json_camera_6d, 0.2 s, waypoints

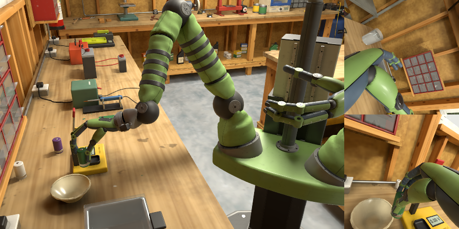R -284 128 976, -50 84 21, -86 -52 5, 33, tips 15 19 147, 23 67 144, 6 67 144. L 221 -56 616, -88 -26 39, 46 -62 63, 118, tips 15 27 141, 23 -110 144, 6 -110 144. Camera 680, -1 -89 -45
{"right": {"position": [-0.284, 0.128, 0.976], "rotation": [-0.147, 0.153, -0.977, -0.855, -0.516, 0.048], "gripper": 0.033, "thumb": [0.015, 0.019, 0.147], "index": [0.023, 0.067, 0.144], "middle": [0.006, 0.067, 0.144]}, "left": {"position": [0.221, -0.056, 0.616], "rotation": [-0.082, -0.739, -0.668, 0.463, -0.622, 0.631], "gripper": 0.118, "thumb": [0.015, 0.027, 0.141], "index": [0.023, -0.110, 0.144], "middle": [0.006, -0.110, 0.144]}}

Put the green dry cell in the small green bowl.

{"right": {"position": [-0.312, 0.146, 0.952], "rotation": [0.051, 0.148, -0.988, -0.895, -0.432, -0.111], "gripper": 0.018, "thumb": [0.017, 0.033, 0.147], "index": [0.022, 0.058, 0.141], "middle": [0.006, 0.061, 0.142]}, "left": {"position": [0.221, -0.057, 0.616], "rotation": [-0.081, -0.740, -0.667, 0.464, -0.621, 0.632], "gripper": 0.118, "thumb": [0.015, 0.027, 0.141], "index": [0.023, -0.110, 0.144], "middle": [0.006, -0.110, 0.144]}}
